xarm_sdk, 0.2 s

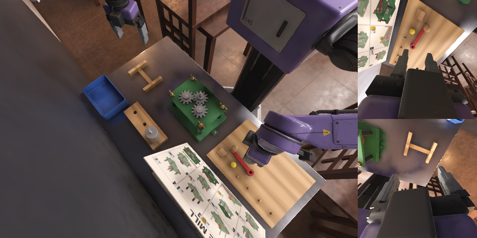R 496 -275 265, 0 0 -100, 55 -83 0, 94. L 428 292 187, 0 5 -100, -94 -33 -1, 42. Base. Camera 633 249 736, -16 -32 -93, -80 59 -6
right.set_servo_cartesian([496.3, -274.8, 264.9, 179.9, 0.0, 33.5])
right.set_gripper_position(850)
left.set_servo_cartesian([428.2, 291.7, 187.3, -179.2, 3.0, -70.7])
left.set_gripper_position(378)
base.move(0.0, 0.0, 0.0)

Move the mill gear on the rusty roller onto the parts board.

right.set_servo_cartesian([496.5, -274.9, 265.0, 180.0, 0.0, 33.5])
left.set_servo_cartesian([433.3, 234.0, 195.8, -179.5, 2.1, -60.4])
base.move(-0.1, 0.0, 0.0)
